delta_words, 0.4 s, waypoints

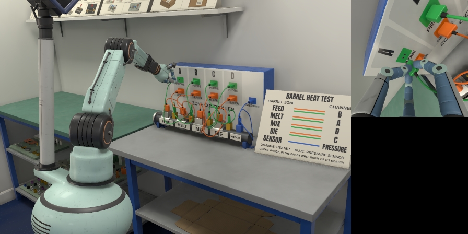R -33 383 1900, 57 52 64, -34 86 -39, 10, tips 0 -2 144, 17 7 145, -17 7 145. Base. Camera 1443, -2 30 95, 100 7 0

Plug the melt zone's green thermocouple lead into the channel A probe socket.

R right 5 up 1 away 4 tipaway 0 close 10t500506497i473492483m527492484 B500500500
